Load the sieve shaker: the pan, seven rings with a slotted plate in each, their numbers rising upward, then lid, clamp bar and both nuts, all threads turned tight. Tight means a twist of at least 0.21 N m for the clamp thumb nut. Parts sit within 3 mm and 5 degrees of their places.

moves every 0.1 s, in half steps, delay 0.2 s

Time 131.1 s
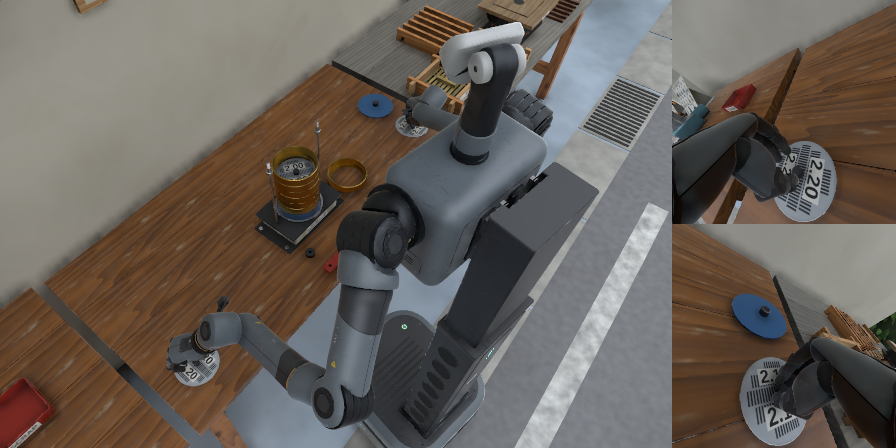C555 R572812588500600500480500598009t517534623i525558625m506561625r487555621e617736488 L413805366500600500600500507027t517475624i526431624m506432625r485431621e507726318

R500474500t502517494
Rm500491497
hold
hold
R488488484500498500500
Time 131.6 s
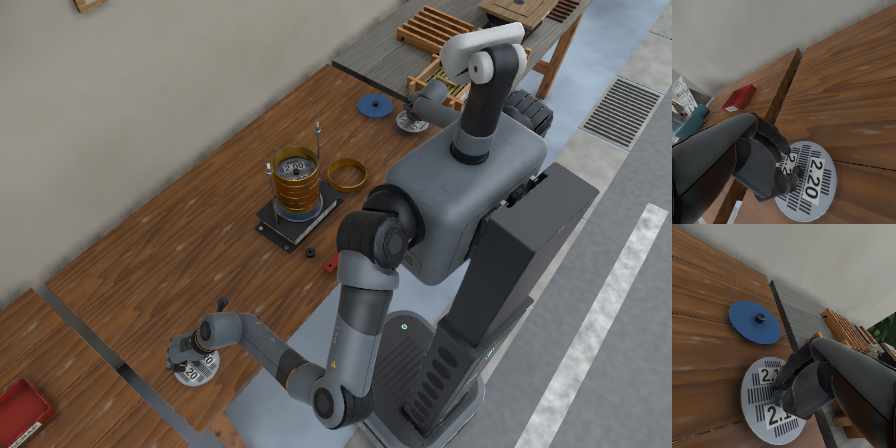C555 R572807588500600500480500598008t517535623i524558624m506561625r487554621e620736488 L413805366500600500600500507027t517475624i526431624m506432625r485431621e507726318

R477474464500496500500
R463462443500492500500e535506475
R453454429500490500500e537506473
R450452421500488500500e531506471
R448450419498488500500
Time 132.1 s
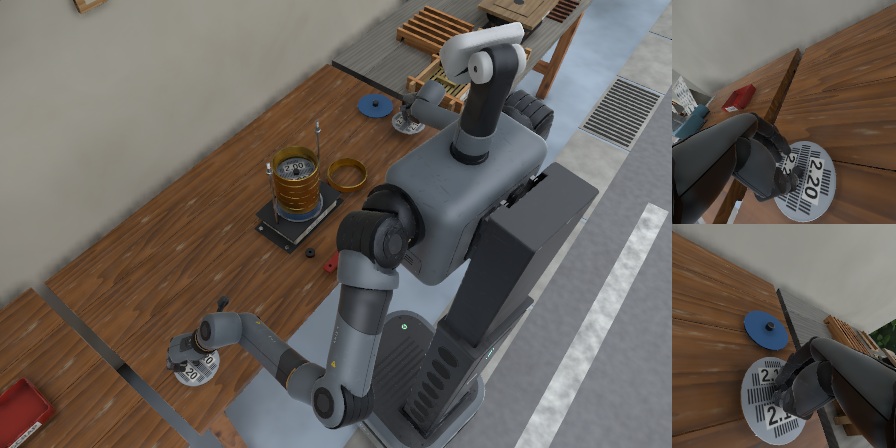C555 R566801579500600500476499597008t517535623i524558624m506560625r487554621e624737484 L413805366500600500600500507027t517475624i526431624m506432625r485431621e507726318

R446450419498488500500
R446450419500488498500
R446448419500488500500
R446448417498488500500
R448450417498488500500
